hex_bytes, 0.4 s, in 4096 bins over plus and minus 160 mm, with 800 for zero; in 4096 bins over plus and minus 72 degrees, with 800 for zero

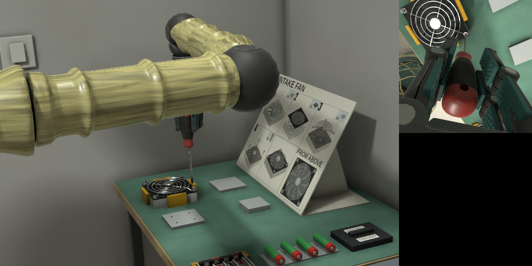R -51 417 1525, 0 100 1, 93 0 -37, 31. Base. Camera 631, -2 28 96, 100 6 0

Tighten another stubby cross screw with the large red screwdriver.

81181B8417FF8039BAFFF800800800
